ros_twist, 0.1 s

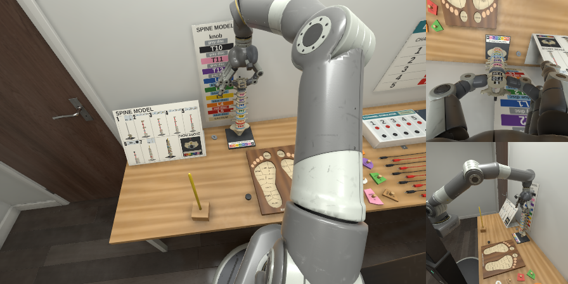R 423 -603 354, 0 -1 -100, 82 57 0, 32, tips 0 -29 157, 30 98 175, 0 26 159, -30 103 173. Base. Camera 156 71 858, 35 -53 -77, -88 -47 -8

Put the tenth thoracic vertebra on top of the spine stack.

twist: {linear: {x: 0.002, y: 0.002, z: -0.035}, angular: {x: 0.00, y: 0.00, z: 0.00}}
gripper: {position: 0.018}
thumb: {thumb_x: 0.000, thumb_y: 0.000, thumb_z: 0.000}
index: {index_x: 0.000, index_y: 0.000, index_z: 0.000}
middle: {middle_x: 0.000, middle_y: 0.000, middle_z: 0.000}
ring: {ring_x: 0.000, ring_y: 0.000, ring_z: 0.000}
cmd_vel: {linear: {x: 0.000, y: 0.000}, angular: {z: 0.00}}
